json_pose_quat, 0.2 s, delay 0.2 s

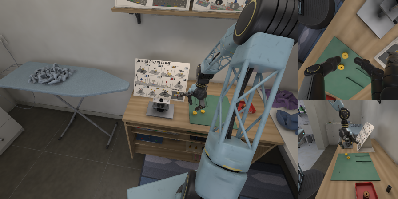R 596 -280 900, -1 1 -100, 97 24 -1, 38, tips 0 -34 176, 30 120 161, 0 28 177, -30 121 160. Camera 19 184 1638, 68 -17 -71, -24 -97 0
{"arm": {"position": [0.596, -0.280, 0.900], "rotation": [0.005, -0.618, -0.786, 0.000], "gripper": 0.038, "thumb": [0.000, -0.034, 0.176], "index": [0.030, 0.120, 0.161], "middle": [0.000, 0.028, 0.177], "ring": [-0.030, 0.121, 0.160]}}

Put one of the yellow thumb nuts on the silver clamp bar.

{"arm": {"position": [0.588, -0.299, 0.875], "rotation": [0.001, -0.659, -0.752, 0.002], "thumb": [0.000, -0.032, 0.176], "index": [0.030, 0.125, 0.157], "middle": [0.000, 0.030, 0.178], "ring": [-0.030, 0.126, 0.156]}}
